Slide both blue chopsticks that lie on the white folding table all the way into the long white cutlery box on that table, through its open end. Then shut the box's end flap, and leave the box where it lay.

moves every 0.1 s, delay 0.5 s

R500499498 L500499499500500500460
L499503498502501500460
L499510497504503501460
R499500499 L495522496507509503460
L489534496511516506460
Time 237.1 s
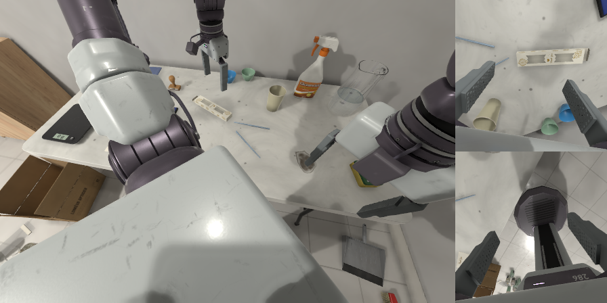C559 R549570272500600500555500417104e584484222 L489588377500600500445500583104e441499343

L494539494509523509460
L508538492504528512466
L524534491498530513500
L537529490493530512500
L541525490490528510500
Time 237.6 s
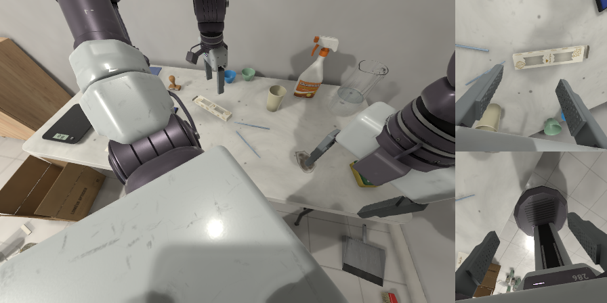C559 R549570272500600500555500417104e584484222 L487594377497600507453492588075e439501344

L537522490490523507500
L526518492492516504500
L515513495495510502500
L506507497497505501500
L502502498
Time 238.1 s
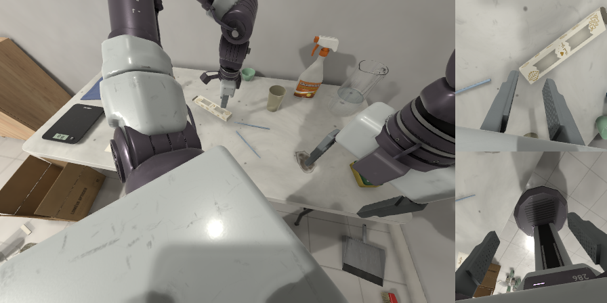C559 R549570272500600500555500417104e584485222 L497613373483598512504488599036e460504353

hold
L500499499500500500500
L500499499
L500501499500500500484
L500508499
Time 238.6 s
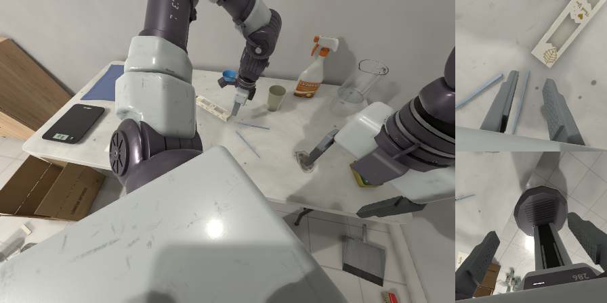C559 R548570272500600500555500417104e584484222 L507621370478597506526500597036e480507355

L499518499
L499529500
L500534500
L500529500
L500519499
L500509498
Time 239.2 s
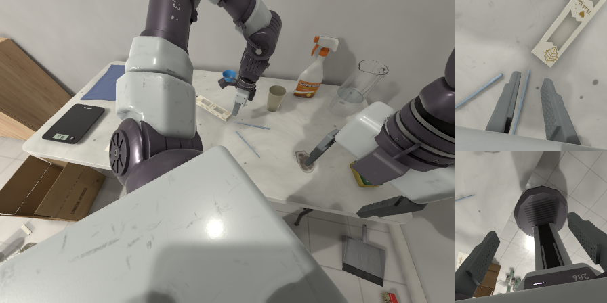C559 R549570272500600500555500417104e584484222 L507622370478597506526500597026e481508356

hold
hold
hold
hold
hold
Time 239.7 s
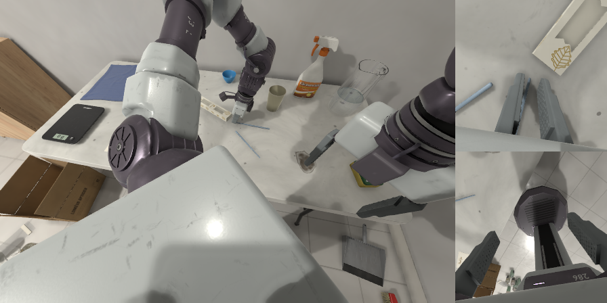C559 R548570272500600500555500417104e584484221 L507636371478597506526500597020e486517359

L499498499
L499497498
hold
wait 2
L500501499
L500503499
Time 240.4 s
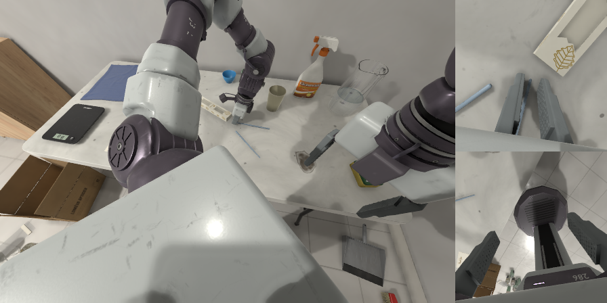C559 R548570272500600500555500417104e584484222 L507637371478597506526500597020e486518360

L500504499
L500505499
L499505499
L499505499
L500499499
hold
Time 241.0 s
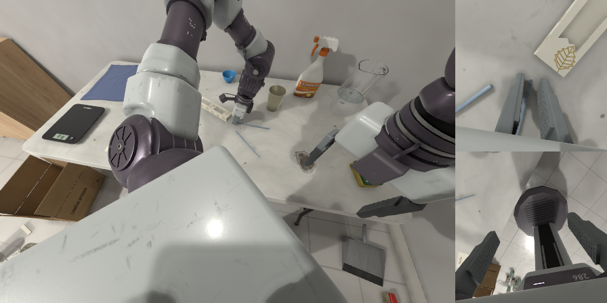C559 R548570272500600500555500417104e584484222 L507638370478597506526500597020e486518360

hold
L499499498
hold
hold
L499500499
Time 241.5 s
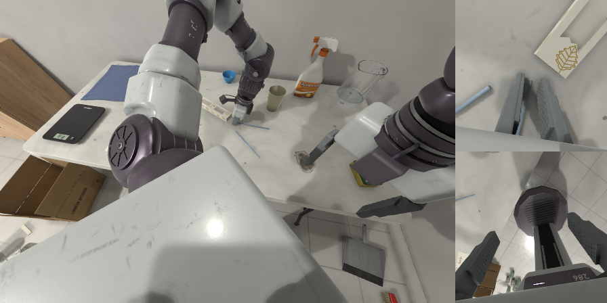C559 R549570272500600500555500417104e584485222 L507639371478597506526500597020e487519361

L499501499500501500480
hold
hold
hold
hold
hold
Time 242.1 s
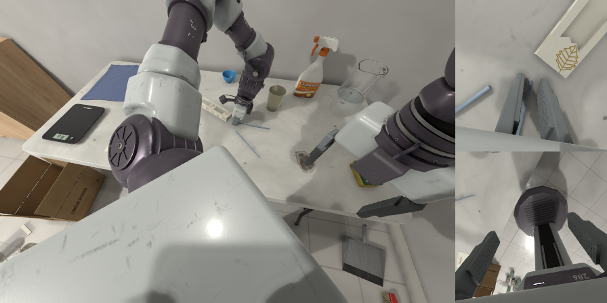C559 R548570272500600500555500417104e584484222 L507639370478597506526500597020e487519360

hold
hold
hold
hold
L500491499
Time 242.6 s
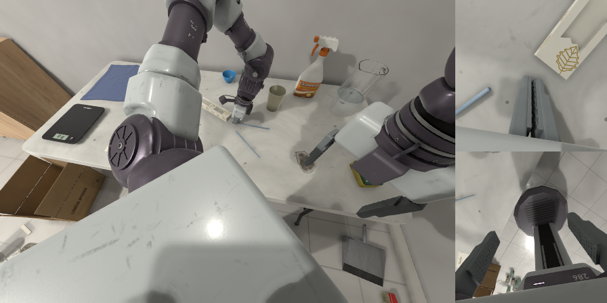C559 R548570272500600500555500417104e584484222 L507639370478597506526500596004e487519360

L499483500
L496474502501501501500
L492471508502503502500
L482475522503506503500
L472483535503508504500
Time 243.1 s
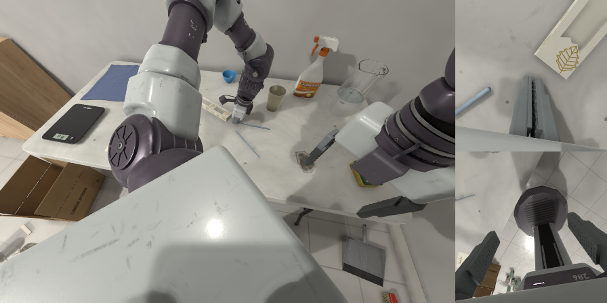C559 R548570272500600500555500417104e584484222 L507639370478597506527500596003e487519360

L465490543503509504500
L463493544503509504500
L463494543503509505500
L464495542503509505500
L463495542503510504500
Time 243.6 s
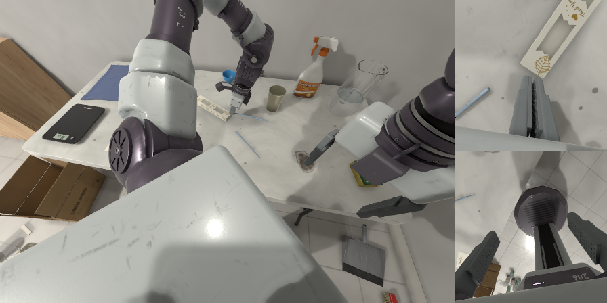C559 R548570272500600500555500417104e584484222 L502627377476597510532498595003e481512358

L462495542503510504500
L462495541502510504500
L462495541502510504500
L461495541502511504500
L462494540502511505500
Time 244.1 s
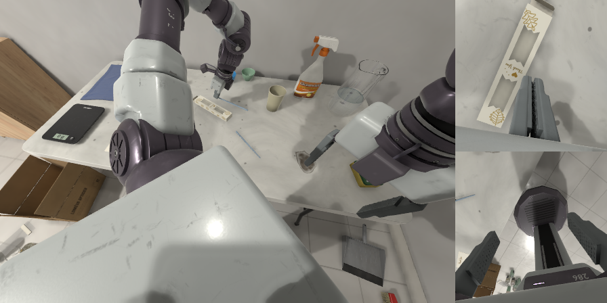C559 R549570272500600500555500417104e584484222 L484624400471594518547498588003e473512358

L461494539502511505500
L461494539502512505500
L460494538502513504500
L460494537502513504500
L462495533502514505500
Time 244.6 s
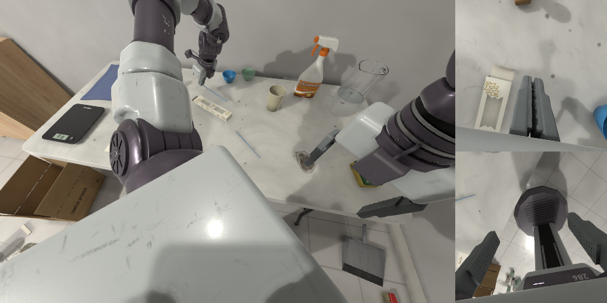C559 R549570272500600500555500417104e584484221 L464623422469592526563500578003e466516359

L467497527502514505500
L479501516502512504500
L490504505501508502500
L497503499501504501500
L499501498
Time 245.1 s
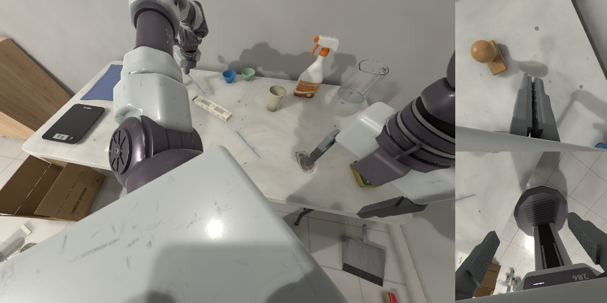C559 R549570272500600500555500417104e584484221 L444620442468588534578504562003e463524362

hold
hold
hold
L504500494
L508501490500500501500
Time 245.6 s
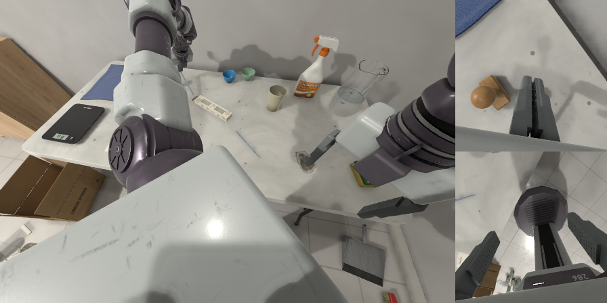C559 R549570272500600500555500417104e585484221 L436621448469586541586507550003e459529362

L511502487
L512504485499500501500
L510508483496498499500e509499501
L507511483494496497500
L503513482493493495500
L500515479492491494500
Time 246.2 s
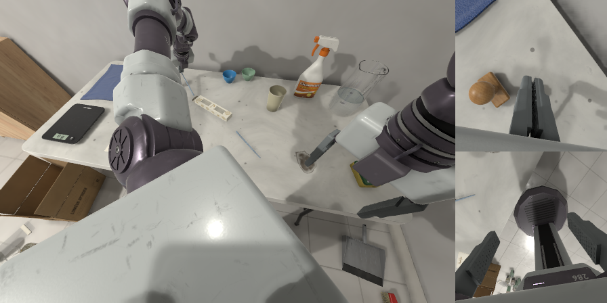C559 R549570272500600500555500417104e585484221 L438622447469586541586508550003e459528362

L498513477492489494500
L499511474493487495500
L502508471495486497500
L505504470497487498500
L510502471499490499500
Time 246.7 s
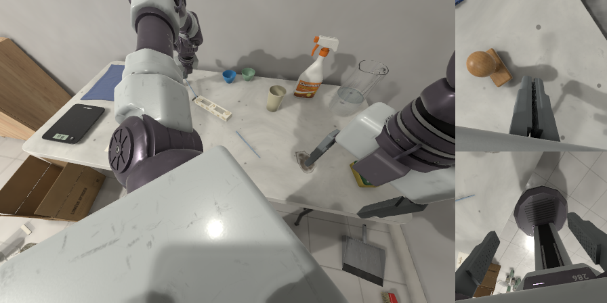C559 R549570272500600500555500417104e584485221 L442627439469589533584509554003e461527362

L514502473499493499500
L518502473499494499500
L519501474499494499500
L516501478
L510500484500497500500
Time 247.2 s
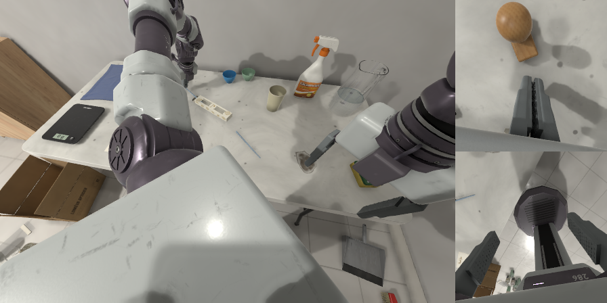C559 R549570272500600500555500417104e584485221 L443633426471594517571509570003e459528362

L505499491
hold
hold
hold
R498504503501502501460 L500499499500500500510
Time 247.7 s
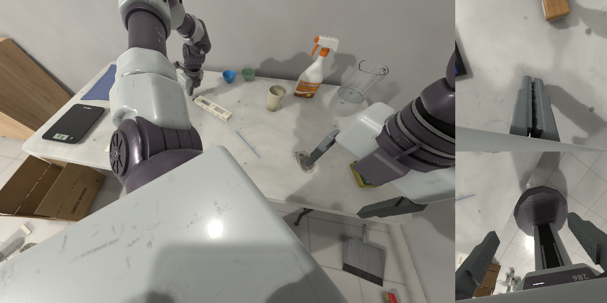C559 R549570272500600500555500417104e584485221 L451635414471595513563509577003e457523361

R495510510501506503460 L500498499500500500506
R491519520502513506460 L500492499
R487526529503520509460 L501485498500500500540
R484530535503526512460 L503478497500500499540
R483531538504530513460 L506475495499500498540
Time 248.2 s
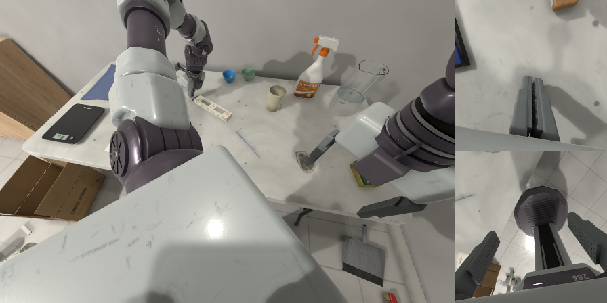C559 R549570272500600500555500417104e584485221 L452635412471595512562509578003e457523361

R483530538504532514464 L518478488496500493537
R484529537503533514500 L531485479493500487500
R485529536503533514500 L541488472491499481500
R485529537503533514500 L545488469489499478500
R485529537504533515500 L540484471489499479500
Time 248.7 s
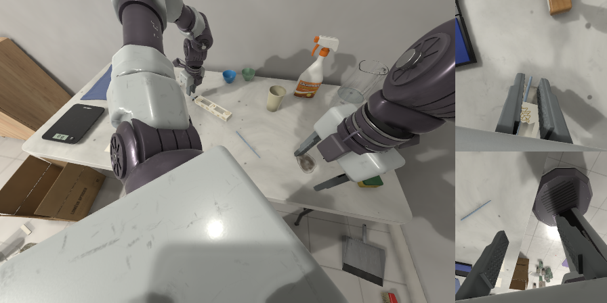C559 R543582286486599506525509404068e589495231 L453629411471595512562509578024e457519359

R486529537504532515500 L532482475489500482500
R487530537504531515500 L521486482492500487500
R487531537504530515500 L513493487495500492500
R489530533505526513500 L506497493497500496500
R491526527504520511500
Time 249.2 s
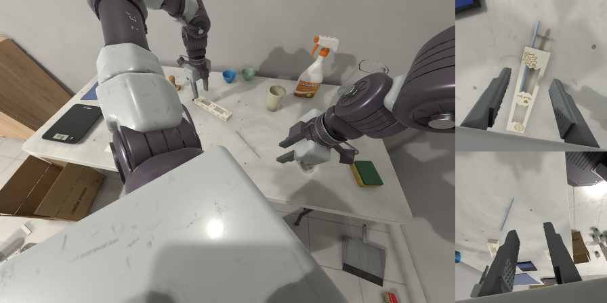C559 R536596303472594521472513405036e595516243 L469622401495600500563503578057e447514355

R494519518503513507500 L500499498
R496512511502507504500
R498505504502503502500
R499501501
hold
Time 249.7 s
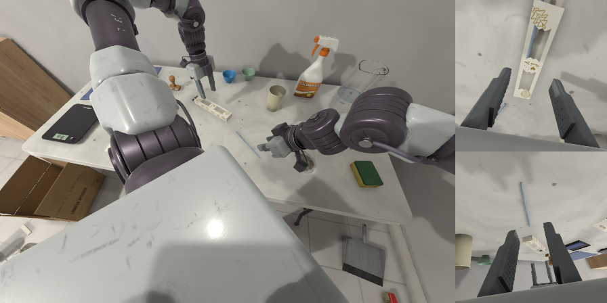C559 R529613324466583545423503436036e597540249 L479617393515598487563500578057e441515352

hold
hold
R500499498
R499498497
hold
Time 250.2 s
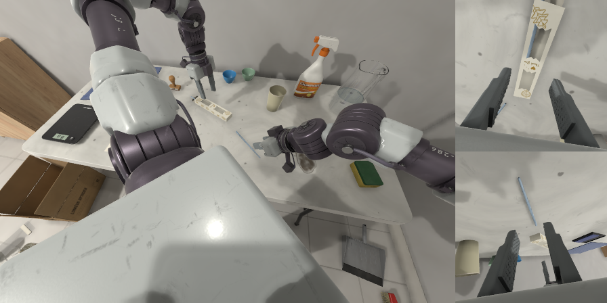C559 R528618329466579550417500444036e596549251 L479617393515598487563500578057e441515352

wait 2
R500507499500500500484 L501506498e504503503
R500516499 L504515496e504508505
R500528499 L507526494
R500533500e496522502 L509532494
R500533499 L505531495
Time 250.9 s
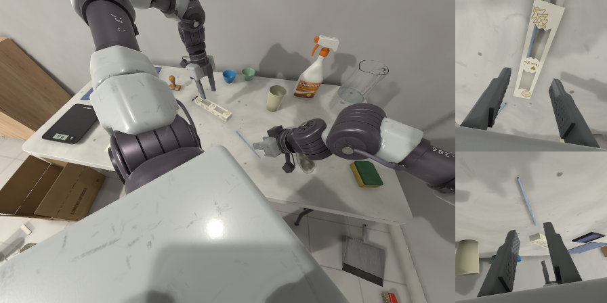C559 R528618328466579550417500444036e596549251 L479617393515598487563500578057e441515352

R500526499 L502525497
R499519498 L500518498
R500513499 L499513498
R500507499 L499507498
hold
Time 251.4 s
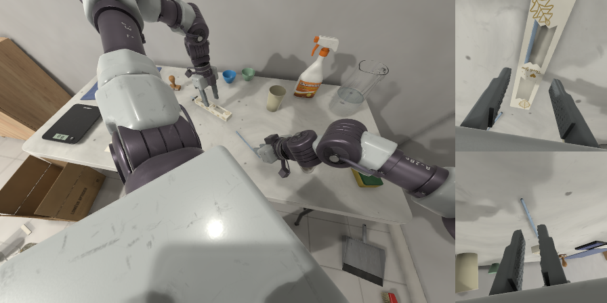C559 R528630329466580550417500444020e596556251 L482629391515598487563501578057e442521355

hold
R500501499500500500480 L500498499501500500484
hold
L499499499
hold
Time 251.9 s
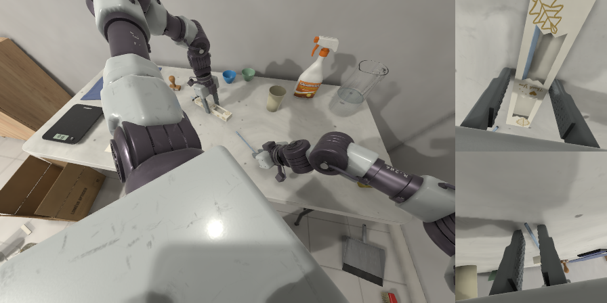C559 R528638329466579550417500444020e595563251 L482637391515598487563500578057e443527358

hold
hold
hold
hold
hold
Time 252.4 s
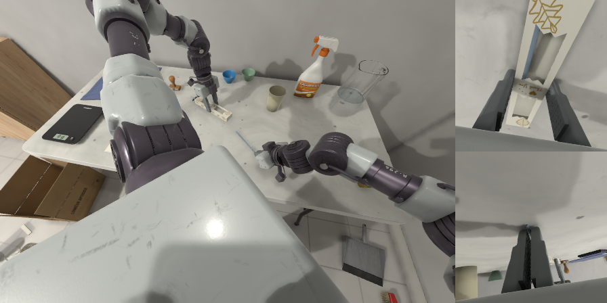C559 R528638329466579550417500444004e595563251 L482637391515598488563500578044e443527357

hold
R500492499 L500491498
R500485498 L500483498
R500479498 L500477498499499500500
R498477498499501502500 L501477497498495501500
R494473499496506508500 L505478495496486505500
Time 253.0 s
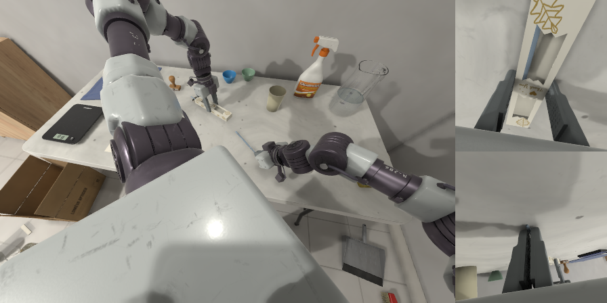C559 R528638329466579550417500444003e595563251 L482637391515598488563500578042e443527357

R489470498492510514500 L511480491494478508500
R483463497490514518500 L517482486492472510500
R478457496488517521500 L521484483492469511500
R475454494486518522500 L523487482493468511500
R475453494485518523500 L524488481493468512500
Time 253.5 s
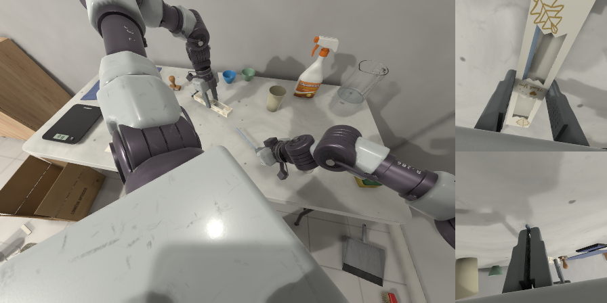C559 R528630329465579550417499444003e596558251 L483629391515598487561501580042e442523356

R476453494484519522500 L525489481493468513500
R478453494484519521500 L526490481494468513500
R479452493483519521500 L527490480495468513500
R481453492482518521500 L526490479496468514500
R483453491482518520500 L527490478496469514500
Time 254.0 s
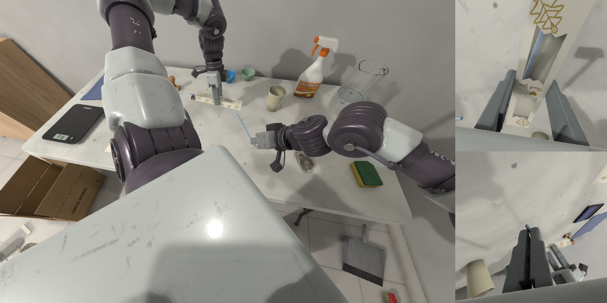C559 R519611327453575546412463470003e596554251 L492621385506598480515519597042e451518357

R486453491481519519500 L528491478497469515500
R490454490480519518500 L529491477497469516500
R494455490479519518500 L530490477498470516500
R499458490479519516500 L528490478499473514500
R503463490479519515500 L525490480500477512500
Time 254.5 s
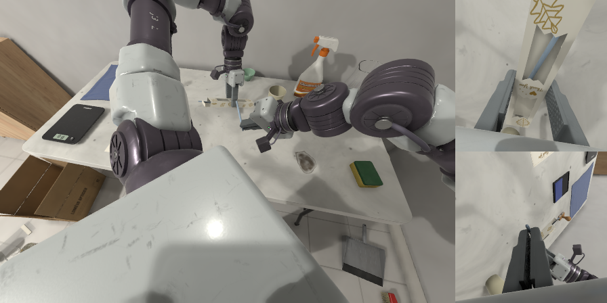C559 R507587324440567544431429514003e595548253 L505616375496596471455524586042e465516359

R507472491480519513500 L518492485500484508500
R511483494482517510500 L512495490500491505500
R509495498487512506500 L505497495500496502500
R505503500493507503500
R501505500497503501500
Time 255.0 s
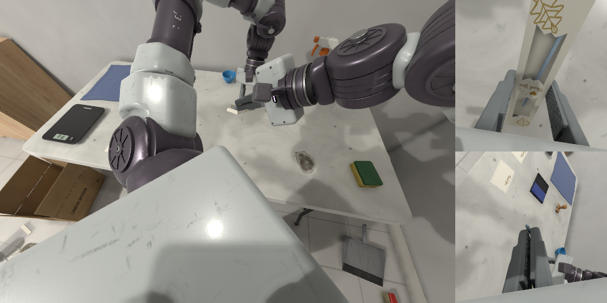C559 R503564320434562542467426559003e593540253 L520612364488592464414508550042e482515359

hold
hold
R500499498
hold
R501501500500501501500
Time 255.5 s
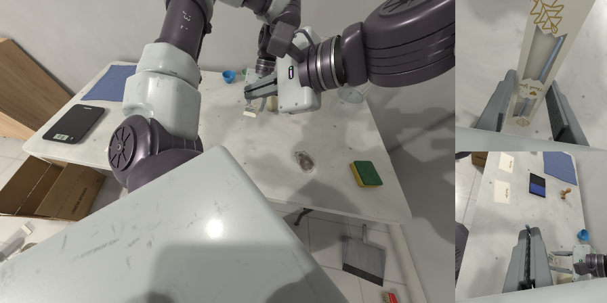C559 R507557319435563542496442581003e594536252 L525610360485591462406500535042e487515358

R502506503
R503510506501502502500
R505513508502503502500
R505516508503504502500
R505516506505503500500
R504517504507501498500e508517495
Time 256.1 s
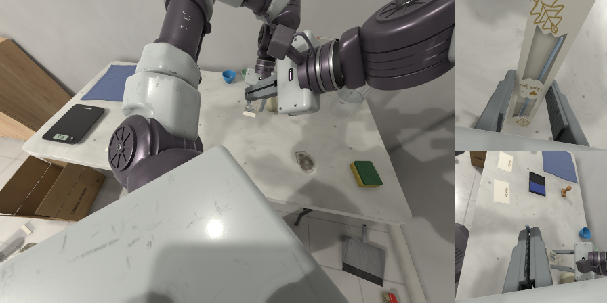C559 R508558319435563542498443582003e594537252 L525610360486591462406500535042e487515358

R504520502509500497500
R504520504510500497500
R504521507509500497500
R505521511507500497500
R506521516505500498500
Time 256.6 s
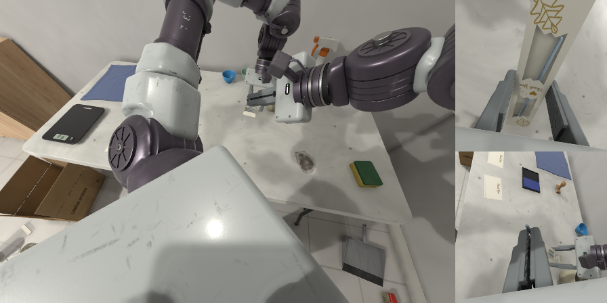C559 R510566323436560549503438579003e596545251 L525610360486591462406500535042e487515358

R507520519
R508520520
R507517518
R505513514
R503508508501501500500
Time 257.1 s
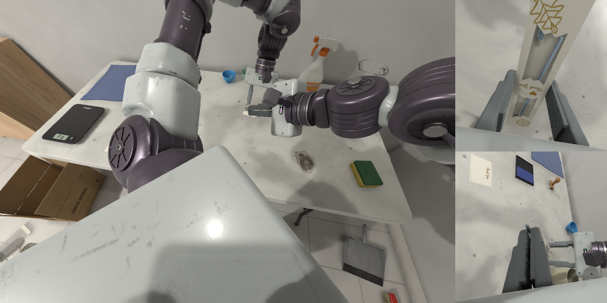C559 R513577328439555557499428569003e598556249 L525609360486591462406500535042e487515358

hold
R501500499
hold
hold
R499499498500500500510
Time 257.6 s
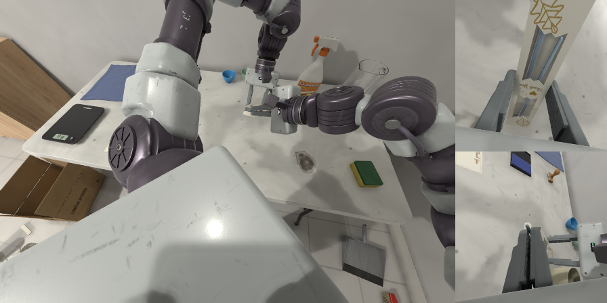C559 R516586337439555557498427568003e596562250 L525609360486591462406500535042e487515358

R499499498500500500509
hold
R500499499
R500498498
R503494494
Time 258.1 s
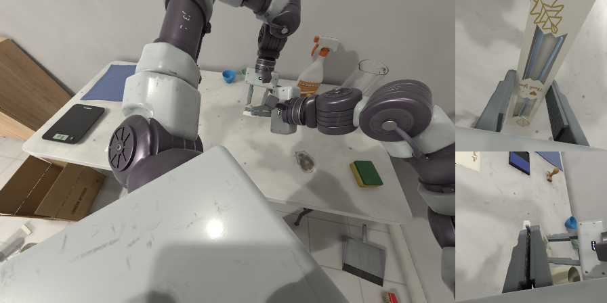C559 R517587338439554558499427568004e596564250 L525609360486591462406500535042e487515358

R505490489500500500485
R507488485
R504490484500500499500
R495501485502503497500
R484513488503506496500
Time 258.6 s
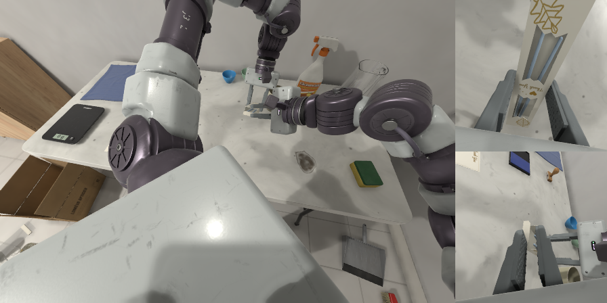C559 R516586338439555558499427568015e596563250 L525609360486591462406500535042e487515358

R479523493504508494500
R480527497505508494500
R486523500504506495500
R492515501502504497500
R497506501
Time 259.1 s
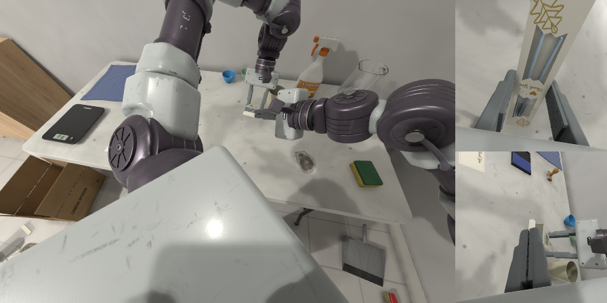C559 R517584331442555560499426567000e599562247 L525609360486591462406500535042e487515358

R499502499
hold
hold
hold
R502504505
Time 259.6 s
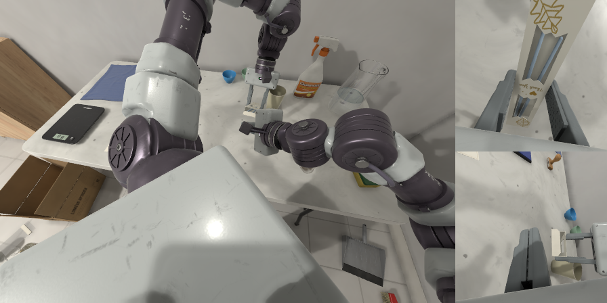C559 R510594331453556569500422563000e594569250 L526609360486591462406500535042e487515358

R504507511
R505506514
R505499513
R505492512
R505486512
R504489512
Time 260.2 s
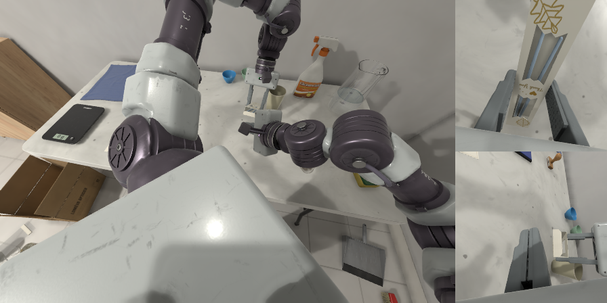C559 R510596332454556569500422563000e593570250 L526609360486591462406500535042e487515358

R504494511
R503500508
R503503505
R501503502
hold
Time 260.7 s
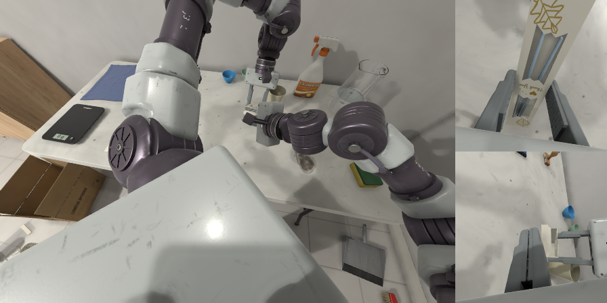C559 R513595339454556569500422563000e592569252 L525609360486591462406500535042e487515358

hold
R498495493
R495489485500500500539 L499499499
R492480472 L495501502500503498500
R492474463 L489504507500508496500
